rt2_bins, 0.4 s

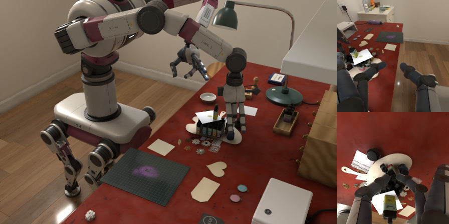R 756 -85 74, 4 -6 -100, 55 -83 7, 13, tips 0 -16 145, 23 99 133, 0 15 147, -23 99 133. L 506 -19 168, 16 -89 -42, -99 -14 -7, 30, tips 0 25 145, 23 -102 129, 0 -23 146, -23 -102 129. Camera 1075 -1090 778, -42 72 -55, 86 51 0

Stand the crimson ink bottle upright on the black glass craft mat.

0 128 128 128 128 128 128 254 128 139 123 128 124 132 128 111 120 128 124 132 128 128 128 128 128 128 195 128 128 128 128 128 128 128 128 128 128 128 128
